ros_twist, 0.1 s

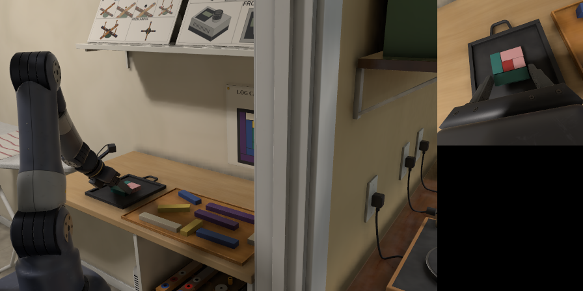R 457 214 28, 66 -1 -75, -1 -100 0, 79. Base. Camera -360 -835 591, 76 57 -31, 60 -80 -3

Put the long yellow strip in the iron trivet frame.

twist: {linear: {x: 0.003, y: -0.002, z: 0.051}, angular: {x: 0.00, y: 0.00, z: 0.00}}
gripper: {position: 0.079}
cmd_vel: {linear: {x: 0.000, y: 0.000}, angular: {z: 0.00}}
